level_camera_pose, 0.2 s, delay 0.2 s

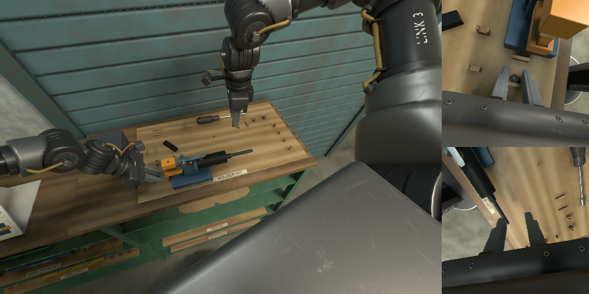R 45 403 433, 0 100 0, -6 0 100, 32. L -224 568 313, 55 82 17, 29 0 -96, 21. Base. Head -30 52. Camera 594, 0 79 62, 100 0 0
R511601358500600500494500600032 L444642328555582517529500404021 B500500500 E500500

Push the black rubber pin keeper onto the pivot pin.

L444642328555582517529500404011
